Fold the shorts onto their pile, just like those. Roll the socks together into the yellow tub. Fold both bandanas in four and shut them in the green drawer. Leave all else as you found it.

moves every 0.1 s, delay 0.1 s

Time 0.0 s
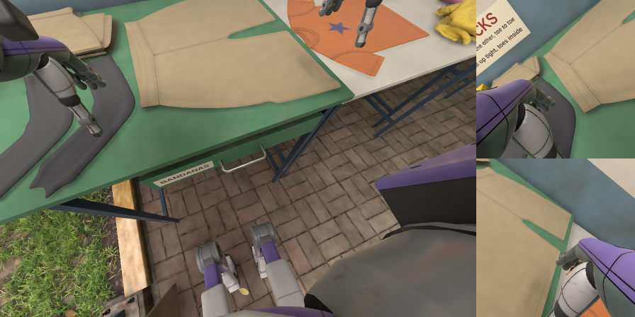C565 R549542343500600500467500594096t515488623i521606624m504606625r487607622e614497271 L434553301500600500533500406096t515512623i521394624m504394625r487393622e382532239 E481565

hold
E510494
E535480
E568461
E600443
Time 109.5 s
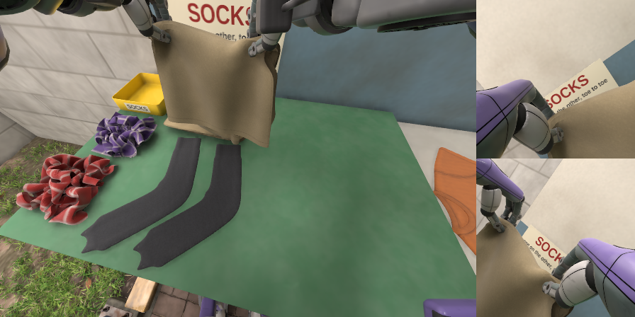C555 R506527327486586549475449582000t526546621i522562627m505554624r487551621e596497277 L463527341511586549480550416001t517456621i516438625m504441625r487444622e388529273 E500555

R493495534502499501500e493503508 L493495532502499499500
R494496532502499501500e494502507 L493495531503499500500
R494495532503499501500e492503508 L493495530503499500500
R495495532503499501500e493504508 L493496529503498499500
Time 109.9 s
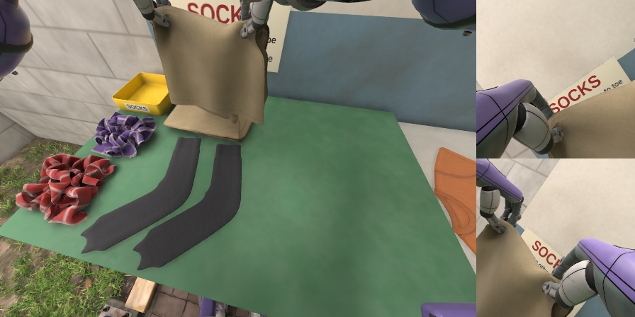C555 R503525342484585550474447581000t526546621i522562627m505554624r487551621e592499281 L460525355511585552481553417001t517456621i516438625m504441625r487445622e391530276 E500555

R495496531502498501500e491503508 L494496529
R495497531502499501500 L495496529502499500500
R496498529503499501500 L496497528503499500500
R497497528 L495498526503499499500
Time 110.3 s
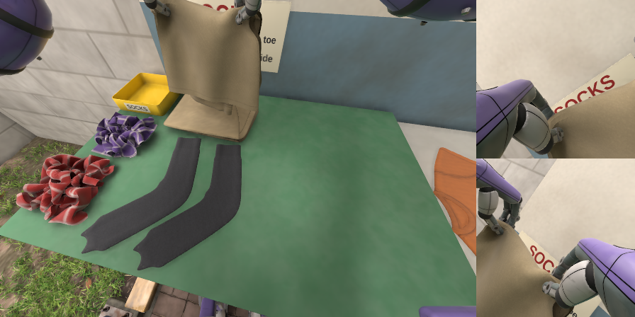C555 R501524356482583552474445579000t526546621i522562627m505554624r487551621e588500285 L458524368511583554483555418001t517456621i516438625m504441625r487445622e394531280 E500555

R497497527502499501500 L496498526503499499500
R497498526503499501500e491504507 L497498525
R498499526e491502506 L498499525502499500500
R499499526502500501500e490504507 L498499525503499500500
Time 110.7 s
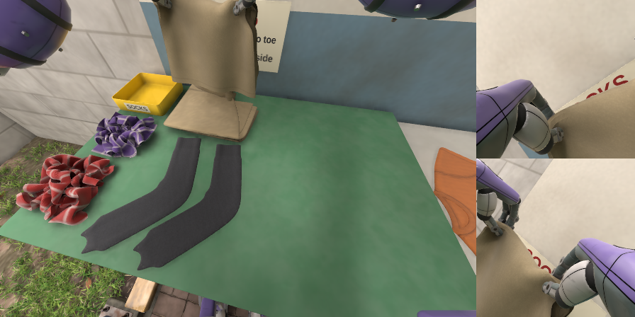C555 R500523368481581555473442577000t526546621i522562627m505554624r487551621e584502288 L456523379511582557485558420001t517456621i516438625m504441625r487445622e399531284 E500555

R499500525503499501500e491506507 L499500524503499499500
R499500526503499501500e490506507 L499500525503499499500i504524490
R500500527503500501500e489505507 L500500526503499500500e514498510
R501500527503500501500e488505507 L499500526503499500500e514496509
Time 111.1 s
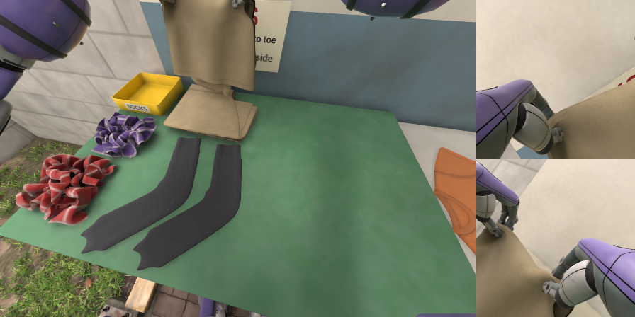C555 R499523380479579557473439575000t526546621i522562627m505554624r487551621e579504291 L456523391511580560486561422001t517456621i516438625m504441625r487445622e404531288 E500555

R501500526503500501500e488506507 L499499526503499499500
R500501525503500501500e487506507 L500500525503500499500
R500501525503500501500 L501501524503500500500
R500500523503499501500 L500500522503499500500
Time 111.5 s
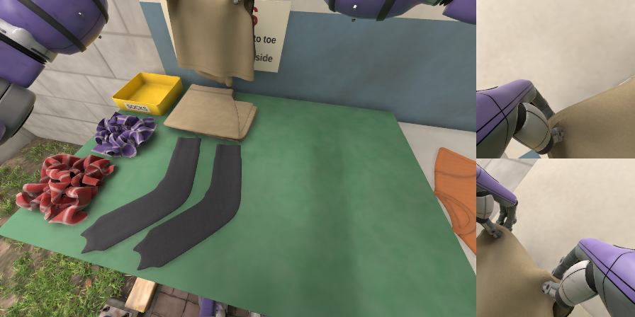C555 R499523392478577560473436572000t526546621i522562627m505554624r487551621e573506295 L456523402511577562486563424001t517456621i516438625m504441625r487445622e411530293 E500555

R501501520 L500501520503499499500
R501500516502500501500 L501500516503500499500
R500500514502500501500 L501500513
R501501510 L500501509502499500500
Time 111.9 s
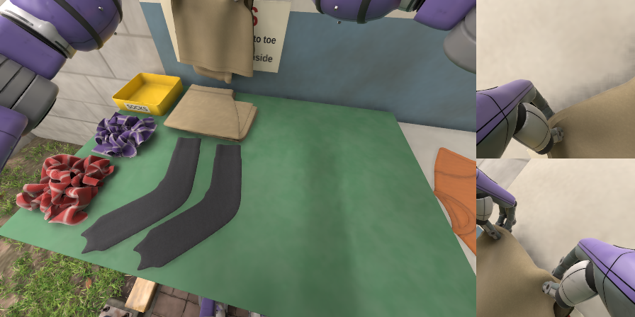C555 R499524400477575562474434570000t526546621i522562627m505554624r487551621e568508297 L456524411512575565487566426001t517456621i516438625m504441625r487445622e419528296 E500555

R501501506 L500502506
R500503503 L500503503
R500505501 L500505501
R500509501 L500509501
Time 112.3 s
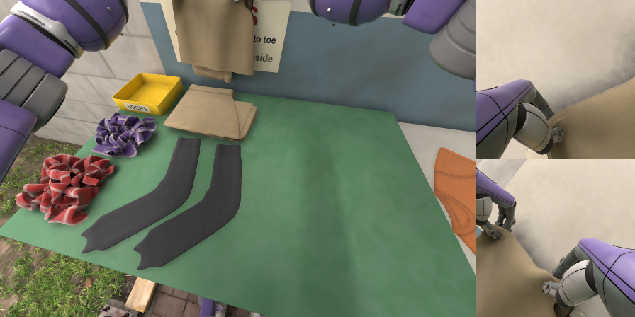C555 R499525403477575562474434570000t526546621i522562627m505554624r487551621e565509298 L456525413511574566488567427001t517456621i516438625m504441625r487444622e421528297 E500555

R500512500501500500500 L500512500
R500514500 L500514500
R501513500 L500513500
R500508500 L500508500
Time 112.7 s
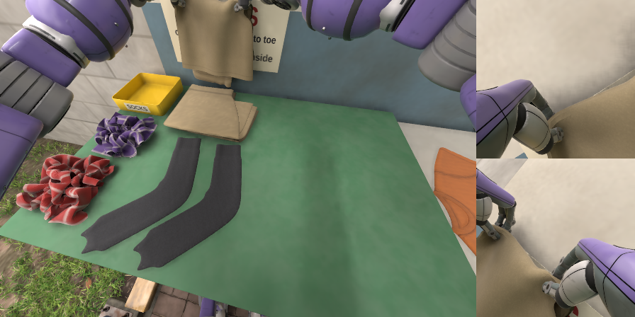C555 R499531403477574563474433569000t526546621i522562627m505554624r487551621e566513299 L456531413511574566488567427001t517456621i516438625m504441625r487445622e421531297 E500555

R500503500 L500502500
hold
hold
hold
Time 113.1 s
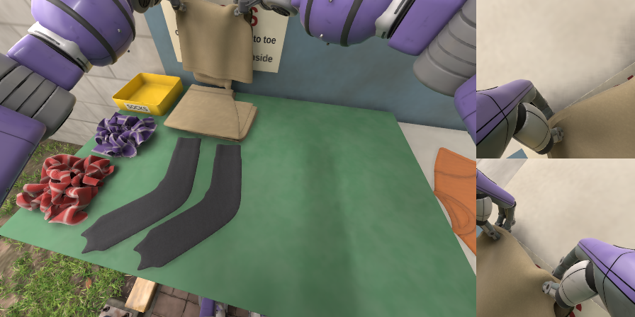C555 R499532403477574563474433569000t526546621i522562627m505554624r487551621e566515299 L456532413511574566488567427001t517456621i516438625m504441625r487445622e421533297 E500555

hold
R501499499
L501499499
hold
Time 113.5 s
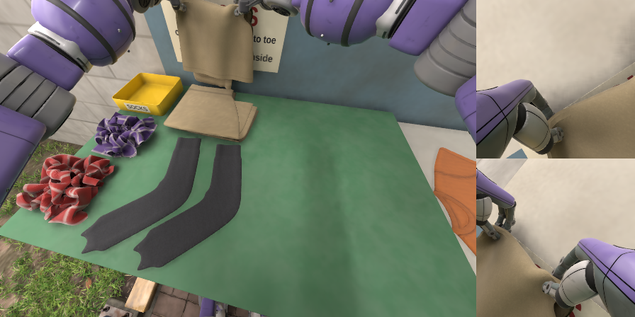C555 R500532403477574563474433569000t526546621i522562627m505554624r487551621e566515299 L456532413511574566488567427001t517456621i516438625m504441625r487445622e421533297 E500555

R500499500
hold
hold
hold
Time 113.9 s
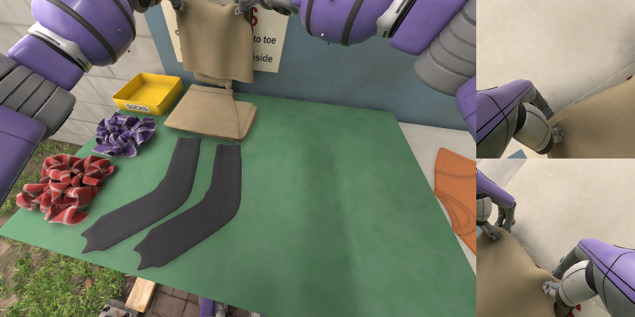C555 R500532403477574563474433569000t526546621i522562627m505554624r487551621e566515299 L456532413511574566488567427001t517456621i516438625m504441625r487445622e421533297 E500555

hold
hold
hold
hold
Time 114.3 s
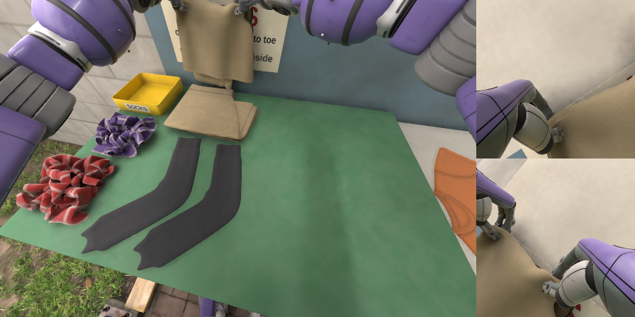C555 R500532403477574563474433569000t526546621i522562627m505554624r487551621e566515299 L456532413511574566488567427001t517456621i516438625m504441625r487445622e421533297 E500555

L500499500
R500501499 L500501500
R500506498499500500500e501500500 L500506498499500500500
R500511497e501502501 L499511497
R499512496499500500500 L498512496499500500500
R498512495 L498511495
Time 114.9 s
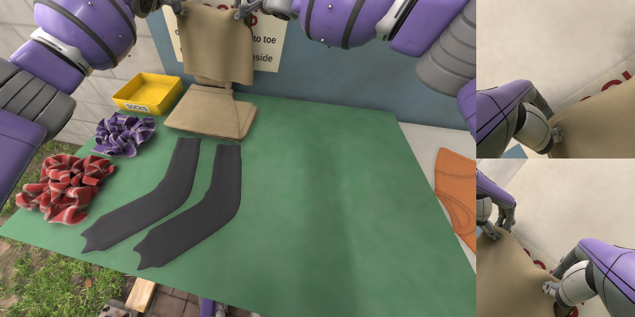C555 R500535402477575562474434570000t526546621i522562627m505554624r487551621e567515299 L456535412511575565488566426001t517456621i516438625m504441625r487445622e420534296 E500555

R498512493499500500500 L498512493499500500500
R498513491 L498514491
R497512490 L498512490e488507493
R497513488 L498513488499500500500
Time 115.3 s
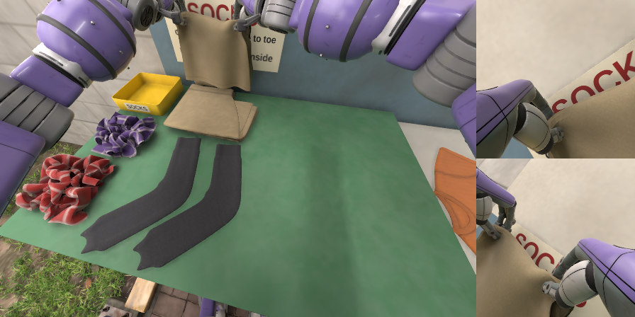C555 R499540399477576561474435571000t526546621i522562627m505554624r487551621e569519299 L455541409511576564488565425001t517456621i516438625m504441625r487445622e417538294 E500555

R497513487499500499500 L497513487
R497514487 L497514487499500500500
R497514486498500500500 L496514486498500500500
R496515485498500500500 L496516485
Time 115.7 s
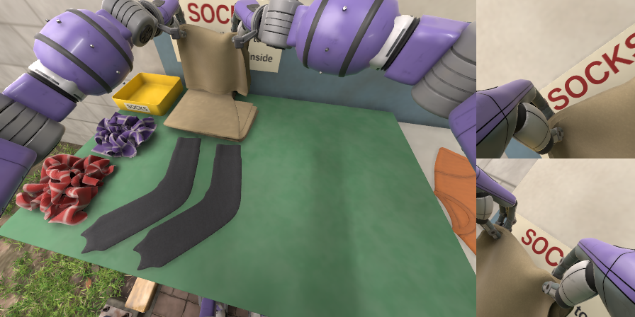C555 R497547393478577560473436572000t526546621i522562627m505554624r487551621e572523298 L454547404511577563488564424001t517456621i516438625m504441625r487445622e412542291 E500555

R496516484498500499500 L497516484498500501500
R496516483497500499500e505502498 L496516484497500501500
R496517482496500499500 L496516483496500500500
R496516483497500498500 L496517483496500500500
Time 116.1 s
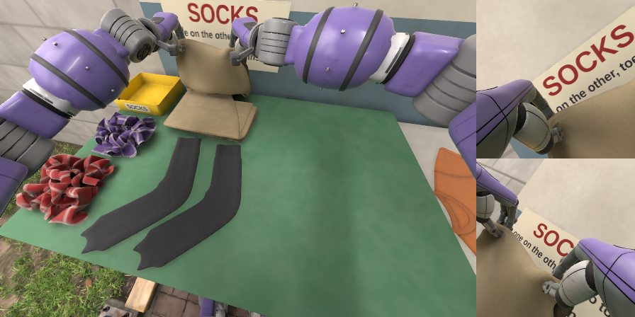C555 R496554386478579557473439574000t526546621i522562627m505554624r487551621e574526297 L452554396510579560487561422001t517456621i516438625m504441625r487445622e406547286 E500555

R496518482497500498500 L496518482497500501500
R496517483497500499500 L496517482497500501500
R495518482497500499500 L496517482496500500500
R495518482497500499500 L496517483497501500500
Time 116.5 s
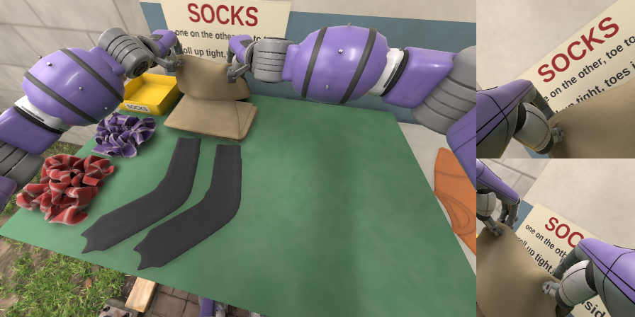C555 R494562378480582554472443577000t526546621i522562627m505554624r487551621e576529296 L450562388509582556487557419001t517456621i516438625m504441625r487445622e401550281 E500555

R495519482497499499500e502505499 L496519483497500501500
R496518483497499499500 L496519482497500501500
R496517483497500499500 L496518482497500500500
R495518482497500499500 L495518483497500500500e490501488
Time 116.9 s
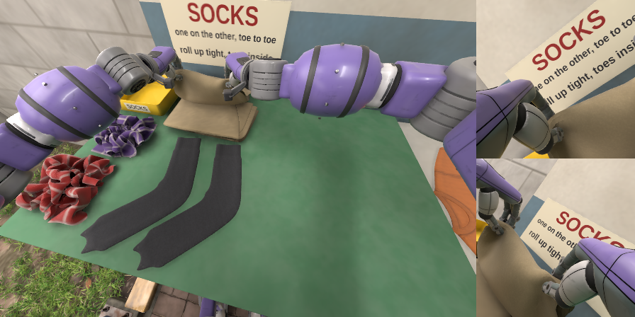C555 R492569370481584550470446579000t526546621i522562627m505554624r487551621e577532295 L449570380509584553486554417001t517456621i516438625m504441625r487445622e397553276 E500555

R495517484497500499500r500499500 L496517485497500500500
R496515486497500499500 L497515486497500500500
R497515487497500499500 L497514487497500501500
R497513488497500499500 L497513488497500501500
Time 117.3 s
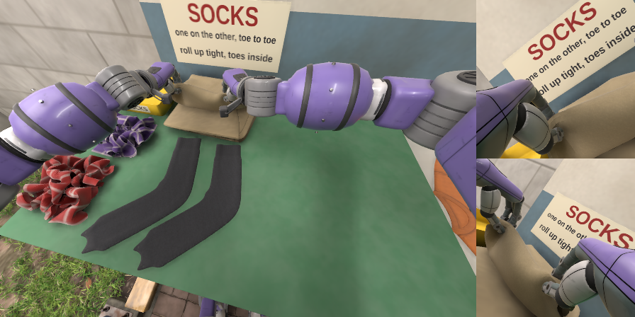C555 R490577363482587547470450581000t526546621i522562627m505554624r487550621e577536295 L447577374508587549486550415001t517456621i516439625m504441625r487444622e393554271 E500555

R497513488497500499500 L497513488497500500500
R497513488498500499500 L497513489497500500500
R497512489498500499500e498502501 L497512489497500501500
R497511490498500499500 L498511490
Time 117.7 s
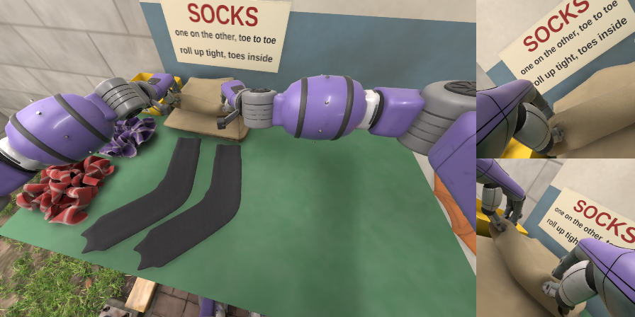C555 R489583358483588544469453583000t526546621i522562627m505554624r487550621e577539295 L446583369508589546485546413001t517456621i516439625m504441625r487444622e391555267 E500555

R498510490498500499500 L498511490498500500500
R498509491498500499500 L498509491497500500500
R498509492497500499500 L499509492
R499508493 L499508494498500500500
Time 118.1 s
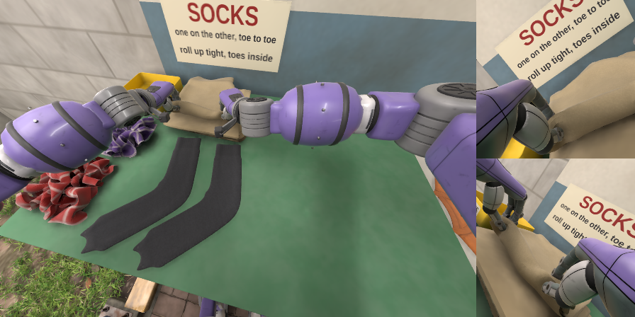C555 R488587354485590541468456584000t526546621i522561627m505554624r487550621e576540295 L445587364507590543485543411001t517456621i516439625m504441625r487444622e389556264 E500555

L499504497
R500501499m500490495
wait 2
R499501497 L499500497
R499501494500500500500 L499500495
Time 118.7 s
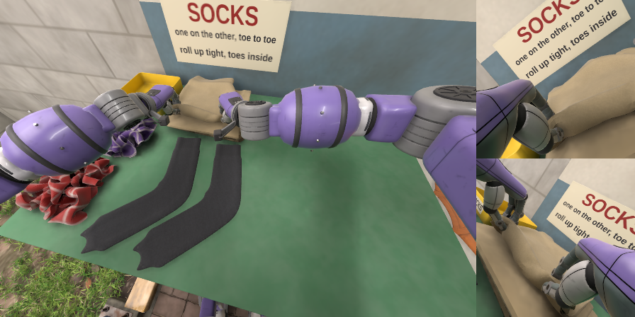C555 R488588353485590540468457585000t526546621i522561627m504554624r487550621e575541295 L445589363507591542485542411001t517456621i516439625m504441625r487444622e389556263 E500555

R499500493 L499500493501500500500
R499500493501500500500 L499500493
R498500493 L498500493501500500500
R499500493501500501500 L498500494
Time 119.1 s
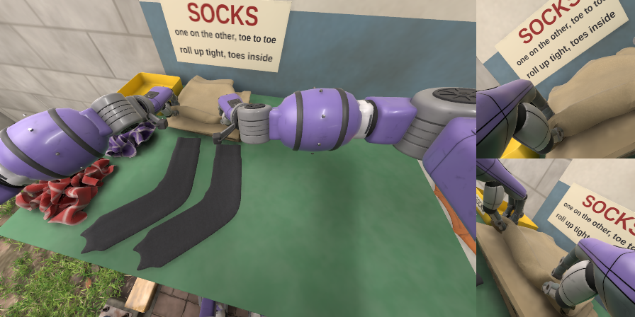C555 R487588350485590541468457584000t526545622i522561627m504554624r487550621e576542294 L444588361507590543485543411001t517456621i516439625m504441625r487444622e387556261 E500555

R499500493 L499500494501500500500
R499500494 L499500493
R498500494500500500500 L499500493
R498500494501500500500 L498500494501499500500
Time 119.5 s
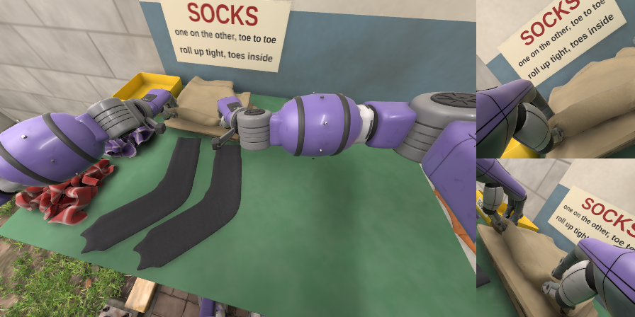C555 R487588348484589542469455584000t526546622i522561627m504554624r487550621e576543294 L443588358508590544485545412001t517456621i516439625m504441625r487444622e386556259 E500555

R499500496e499499500 L499500496
Re500497501
hold
R500501499
